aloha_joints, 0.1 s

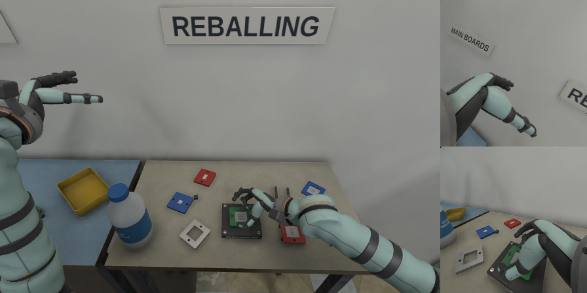R joints 16 45 -32 124 53 -52 83, 409 -96 63, 1 75 -66, 100 2 3, 42, tips 13 2 99, 13 76 100, 5 36 62. L joints 37 10 14 133 45 -96 105, 507 196 373, 69 -70 -19, -73 -67 -17, 81, tips 13 10 103, 18 -89 104, 3 -89 105. Torso joints 348. Base. Camera 93 -20 550, 76 -8 -64, -11 -99 0
[0.646, 0.170, 0.237, 2.315, 0.788, -1.684, 1.837, 1.00, 0.013, 0.010, 0.103, 0.018, -0.089, 0.104, 0.003, -0.089, 0.105, 0.287, 0.789, -0.561, 2.158, 0.931, -0.913, 1.446, 0.52, 0.013, 0.002, 0.099, 0.013, 0.076, 0.100, 0.005, 0.036, 0.062, 0.348, 0.000, 0.000, 0.000]

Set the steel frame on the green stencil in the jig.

[0.646, 0.170, 0.237, 2.315, 0.788, -1.684, 1.837, 1.00, 0.013, 0.010, 0.103, 0.018, -0.089, 0.104, 0.003, -0.089, 0.105, 0.400, 0.821, -0.654, 2.099, 1.074, -0.857, 1.295, 0.52, 0.013, 0.003, 0.099, 0.013, 0.076, 0.101, 0.005, 0.037, 0.062, 0.348, 0.000, 0.000, 0.000]
